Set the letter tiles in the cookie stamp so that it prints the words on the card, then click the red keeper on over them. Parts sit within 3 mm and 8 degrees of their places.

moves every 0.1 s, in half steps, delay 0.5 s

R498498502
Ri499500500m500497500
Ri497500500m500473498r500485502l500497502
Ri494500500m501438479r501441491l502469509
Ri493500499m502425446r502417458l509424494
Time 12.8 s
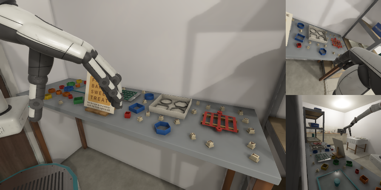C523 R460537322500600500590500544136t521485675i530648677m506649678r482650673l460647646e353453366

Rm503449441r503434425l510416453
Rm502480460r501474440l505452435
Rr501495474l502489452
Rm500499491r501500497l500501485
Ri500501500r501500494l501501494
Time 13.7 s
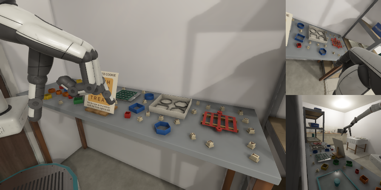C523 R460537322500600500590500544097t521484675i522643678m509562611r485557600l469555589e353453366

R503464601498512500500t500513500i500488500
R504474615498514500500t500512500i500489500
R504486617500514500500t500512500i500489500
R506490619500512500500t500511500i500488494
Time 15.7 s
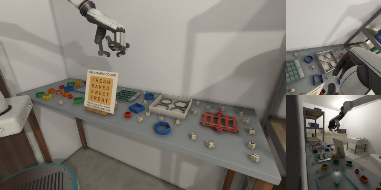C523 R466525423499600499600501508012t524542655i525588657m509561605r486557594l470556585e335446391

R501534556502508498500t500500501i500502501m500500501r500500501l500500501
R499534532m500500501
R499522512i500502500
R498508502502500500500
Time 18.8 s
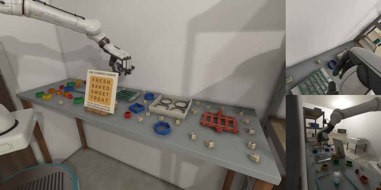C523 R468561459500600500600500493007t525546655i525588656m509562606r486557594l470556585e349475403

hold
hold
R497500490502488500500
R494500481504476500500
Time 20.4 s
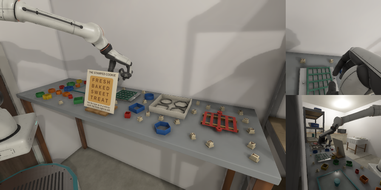C523 R466565452493600504585504553007t525546655i525588656m509562606r486557594l470556585e350478396

R495504486501430512500
R493506487499430514500
R493508485497428514500
R493510485495430514500
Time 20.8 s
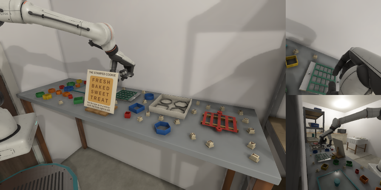C523 R465565449487599502555505583007t525546655i525588656m509562606r486557594l470556585e362483396

R491512485493430513500
R489518485493432511500
R487530483493446509500
R488550479493468507500
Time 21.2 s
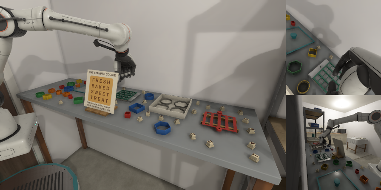C523 R463566446482598492505509600007t525546655i525588656m509562606r486557594l470556585e380494399

R490558479
R491552485
R495532494
R498512498
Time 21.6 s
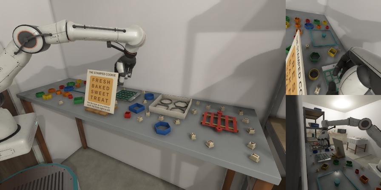C523 R462570442483596480455511589007t525546655i525588656m509562606r486557594l470556585e393508405

hold
hold
hold
hold
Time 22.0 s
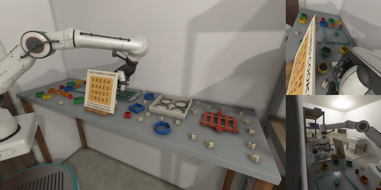C523 R461581438483595476447512584007t525546655i525588656m509562606r486557594l470556585e393509405

hold
hold
R498498500
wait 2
R491512493502496500500
R485524487502494500500
R487528489
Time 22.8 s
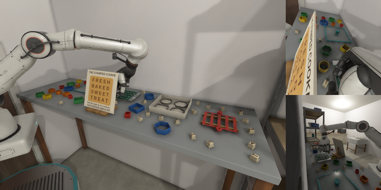C523 R461582438483595476447512584007t525546655i525588656m509562606r486557594l470556585e394509405

R495526493t500502500i500498500
R496524498t500503499i500498499m500500499r500500499l500500499
R498518498t500503500i500498500m500501500
R498508500t500504500i500495500m500501500
R498504500m500500501l501500500
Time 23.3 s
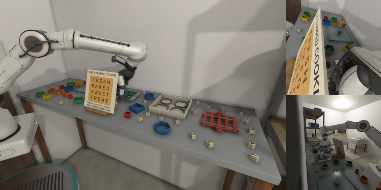C523 R459586437483596476445511583007t525546655i525588656m509562606r486557594l470556585e393508404

Rt499502500i500495500
Rt499502500i500495500
Rt500502500i501495500
Rt500503501i501495500
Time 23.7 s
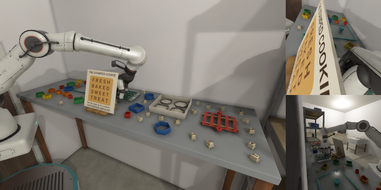C523 R459590436483596476445511583002t525550654i525585657m509562605r486557593l469556584e393508404

Rt500503501i501495500
Rt500504500
Rt500504500
Rt500502498i500497498m500500499
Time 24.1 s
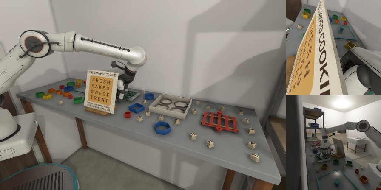C523 R458590436483596476445511583000t524553654i526579657m509562606r486557593l470556584e393509404

Rt501505497i501494497m500500496r500501496l500500497
Rt501507496i501491496m500499495r500500496l501500496
Rm500500495r500500496l501501496
Ri501493496m500500497r500500497
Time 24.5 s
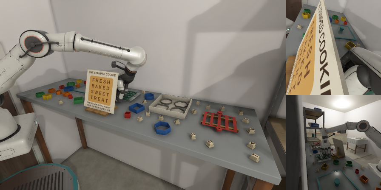C523 R458590436483596476445511583000t524557655i527575657m509562606r486557593l470556584e393508404

Rt501503498i501499498m500500499r500500499l501500500
R498498498500498500500t500495499i499508499m500500503r500500503l500500502
R498498498500496500500t500489501i498513500m500499505r499501505
R498496500i498512501m499500503r500500503l500500503
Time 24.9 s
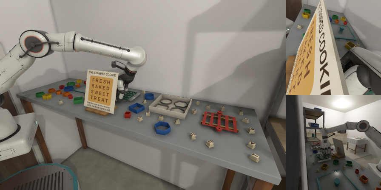C523 R458590436483596476445511583000t524557654i527573657m509561600r486557589l470556581e393508404

R498482500500500500500t500494501m499501503r500500503
R500464500500504500500l500499502
R504452504
R507452509
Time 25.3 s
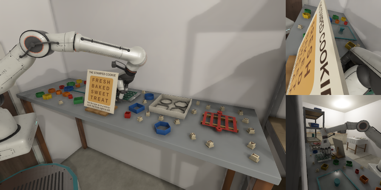C523 R458590436483596476444511582000t524552654i526581656m509561602r486557591l470557582e393509404

R507474511
R507500509
R504508504498500500500
hold
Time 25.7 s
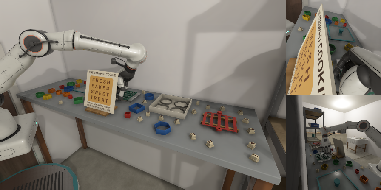C523 R459584437483596476445511583007t524546655i525588657m509562605r486557594l470556584e393508404

R498498500
hold
R498500498500502500500
R493502489497510506500
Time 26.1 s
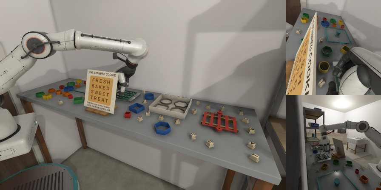C523 R461582439483595476445511583008t524546655i525588657m509562605r486557594l470556584e394510405

R485506483495520512500
R486512481493528515500
R487514483492530517500
R491522485495522514500
R491528489497512508500
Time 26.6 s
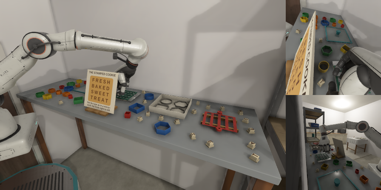C523 R460582439482595475446512584008t524546655i525588657m509562605r486557594l470556584e394510405

R493526493
R496520496t500504500i500497500
R498512498t500506500i501495500
Ri501494500
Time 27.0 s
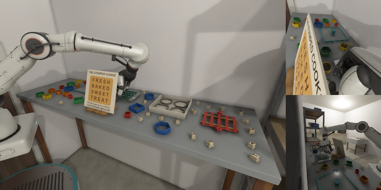C523 R457584435466591476462511592008t524546655i525588657m509562605r486557594l470556584e395511402

Rt500503500i501494500
Rt500502500i500494500
Rt500500498i500498498r500500499
R498500500t501504496i501496496m500500496r500500496l501501497
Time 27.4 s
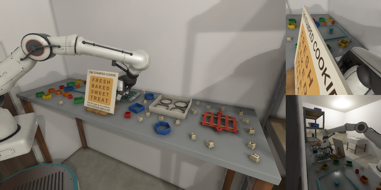C523 R456590434463590476465511593005t524548655i525587657m509562605r486557594l470556584e396512401

R498496500t501507496i501494496l501501496
R500474500500502498500m500500495r500500496
R504452502498508498500t501508497i501493497m500500495r500500496l501501497
R523446512495526492500t501507497i501494497r500500496l501501497
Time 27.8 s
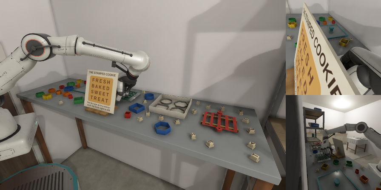C523 R456590434464590476465511593000t524551656i526582658m509562605r486557594l470556584e396511401

R542456522491546485500t501506498m500500496r500501496l500501497
R554470529487558483500t501505498i501495498m500500496r500501496l500500497
R557484533485562483500t501506497i501494497m500500496r499501496l500501497
R550498530485554485500t501507497m500500496r499501496l500501497
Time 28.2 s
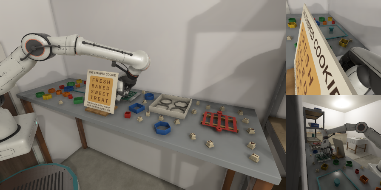C523 R456587434464590476466511593000t524550654i526582657m509562600r486557589l470557580e395510401

R538504521487546487500t501508497i501493497m500501496l500501497
R525510512491534491500r500502498l500501498
R513510507495522493500m500501498r500502498
R504508504499512494500
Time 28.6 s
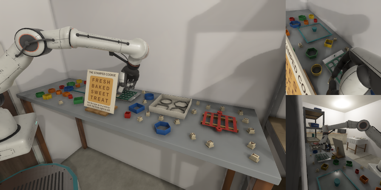C523 R466579439464592481502521598000t525550655i526582657m509562594r486558584l470558576e391506401

R500502502500504496500
hold
Rt500505497i501495497r499501499
R498498500500500498500t500503498i500497498m500500501r500501500
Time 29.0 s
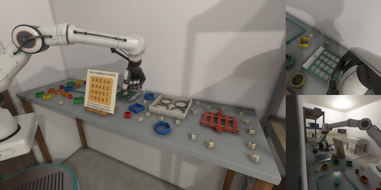C523 R474580443464592483532529590001t525551655i526582657m509563590r486560580l469559573e389504402

R496504500498502498500m500500502r500500501l501499501
R494510499498504498500r500500502l501499502
R496514498m500500502
R498512498
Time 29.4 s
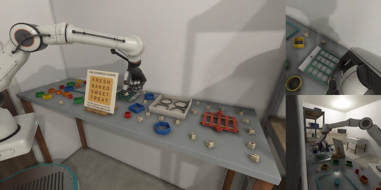C523 R474581444465592484536529589001t525551655i526582657m509564589r486560580l469560572e389503402

R498510498
R498506500
R498500504
R497500506
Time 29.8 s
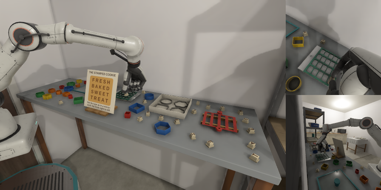C523 R474583444466593484538529588001t524550655i526582657m509563591r486560581l469559574e387501402

R498500504502500500500
R498502500504500500500
R500502496512500505500
R501502492515500507500
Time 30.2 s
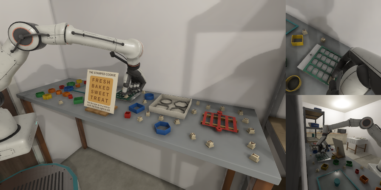C523 R474585444466593484538529588001t524550655i526582657m509563592r486560582l469559574e387502402

R501502494512502505500t500504499i501496499
Rt500504498
R498498500502500500500t500503499i500497499
hold
